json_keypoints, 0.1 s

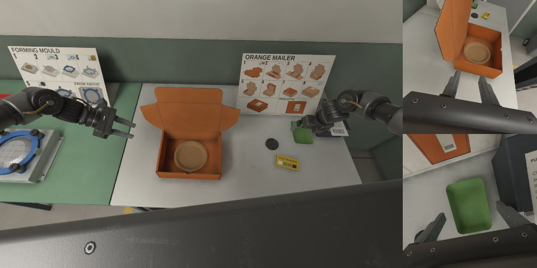R 502 -561 50, 20 -4 -98, -20 -98 0, 110. L 511 224 183, -8 -76 -64, -99 11 0, 40. Base. Head -7 60. Camera 116 -8 791, 49 -6 -87, -12 -99 0
{"right": {"points": [477.3, -555.3, 167.4, 514.7, -496.9, 49.9, 488.4, -624.1, 50.1]}, "left": {"points": [521.1, 315.7, 260.3, 481.7, 227.6, 182.9, 541.0, 221.3, 183.0]}, "base": [0.0, 0.0, 0.000], "head": [-0.120, 1.050]}

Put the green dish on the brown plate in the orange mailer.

{"right": {"points": [478.4, -554.4, 149.2, 516.0, -496.1, 31.7, 489.5, -623.3, 31.9]}, "left": {"points": [521.3, 315.4, 260.6, 482.0, 227.5, 183.0, 541.2, 221.2, 183.0]}, "head": [-0.122, 1.048]}
